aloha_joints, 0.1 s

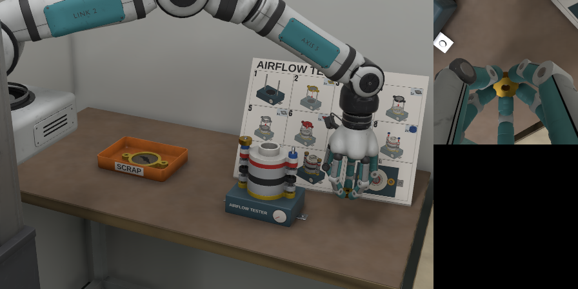R joints 59 67 54 0 58 42, 424 -604 69, 0 1 -100, -19 -98 0, 22, tips 0 -19 146, 18 -6 147, 12 15 146, -11 15 147, -18 -5 147. Torso joints 736. Camera -783 -767 690, 85 33 -40, 37 -93 2
[1.029, 1.176, 0.950, -0.001, 1.020, 0.731, 0.14, 0.000, -0.019, 0.146, 0.018, -0.006, 0.147, 0.012, 0.015, 0.146, -0.011, 0.015, 0.147, -0.018, -0.005, 0.147, 0.736]

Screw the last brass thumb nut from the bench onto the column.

[1.030, 1.094, 0.971, 0.000, 1.081, 0.731, 0.05, 0.000, -0.005, 0.139, -0.002, 0.001, 0.135, 0.000, 0.002, 0.136, 0.001, -0.001, 0.135, 0.002, -0.001, 0.136, 0.736]
